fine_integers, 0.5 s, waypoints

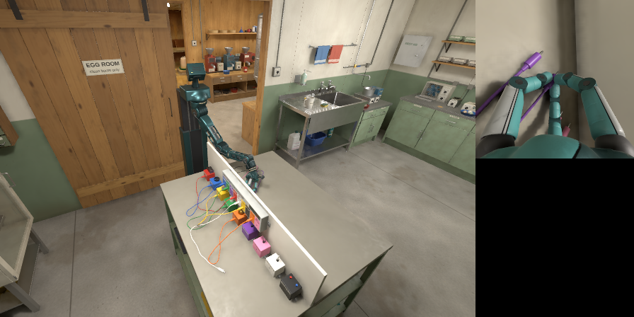R 711 84 884, 53 -62 -58, -46 -78 41, 8, tips 0 -14 153, 7 4 150, -13 8 153. Base. Camera 1648 -585 1943, -71 43 -56, 50 86 3
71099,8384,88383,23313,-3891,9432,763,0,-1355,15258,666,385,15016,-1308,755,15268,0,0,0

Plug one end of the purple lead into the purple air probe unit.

70524,8284,92844,23311,-3899,9439,0,0,-928,15085,734,366,15077,-792,446,15041,-6,0,1
